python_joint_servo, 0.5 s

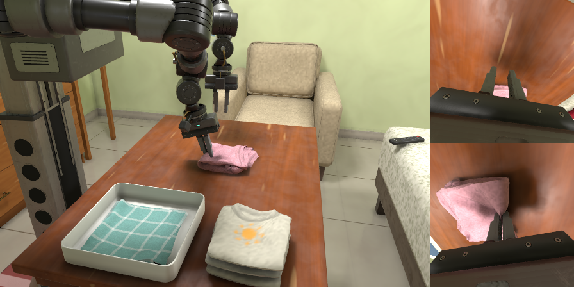R joints 88 -2 -124 103 -62 -24 104, 456 -36 25, 27 -1 -96, -96 -1 -27, 5. L joints 92 29 -110 110 -63 -4 79, 473 164 101, 0 -14 -99, 100 -2 0, 24. Torso joints 729. Camera 603 -952 510, -12 89 -44, 99 13 0
right.servo_j([1.538, -0.041, -2.162, 1.803, -1.074, -0.422, 1.820])
right.gripper.move(0.005)
left.servo_j([1.605, 0.500, -1.927, 1.922, -1.104, -0.063, 1.376])
left.gripper.move(0.024)
torso.move(0.729)

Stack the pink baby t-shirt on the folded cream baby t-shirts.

right.servo_j([1.620, 0.000, -2.090, 1.793, -1.100, -0.273, 1.765])
right.gripper.move(0.006)
